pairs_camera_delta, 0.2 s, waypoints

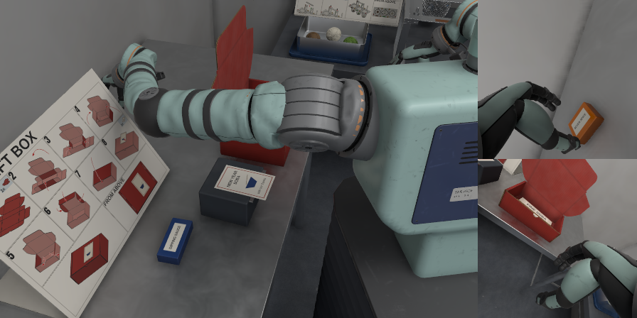R 402 -185 1075, 1 75 66, -84 -36 41, 49, tips 13 9 105, 17 70 105, 3 70 105. L -345 -147 1209, -26 78 57, 74 54 -41, 56, tips 13 -5 105, 18 -74 105, 3 -74 106. Base. Camera 1556, -1 -75 -67

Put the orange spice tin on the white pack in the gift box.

R: position x=+0 y=+0 z=+1 rotation rx=-0.1 ry=+0.0 rz=+0.0 grip=-1 thumb thumb_x=+0 thumb_y=+0 thumb_z=+0 index index_x=+0 index_y=+0 index_z=+0 middle middle_x=+0 middle_y=+0 middle_z=+0 | L: position x=-1 y=+13 z=+16 rotation rx=-1.6 ry=+1.0 rz=-2.6 grip=+4 thumb thumb_x=+0 thumb_y=+3 thumb_z=+0 index index_x=+0 index_y=-2 index_z=+0 middle middle_x=+0 middle_y=-2 middle_z=+0 | base forward=+0 left=+0 turn_left=+0.0
